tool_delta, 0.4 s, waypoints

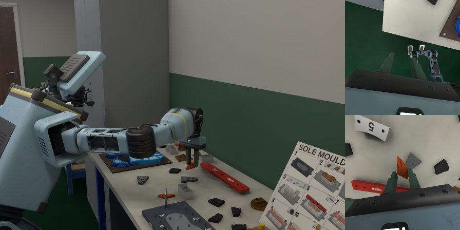R 81 501 1346, 0 100 -1, -76 1 65, 29. L -528 460 1817, 1 100 0, 42 0 -91, 44. Base. Camera 584, 0 21 98, 100 1 0

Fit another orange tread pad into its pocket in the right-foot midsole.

R459610500499499560494 L500500500
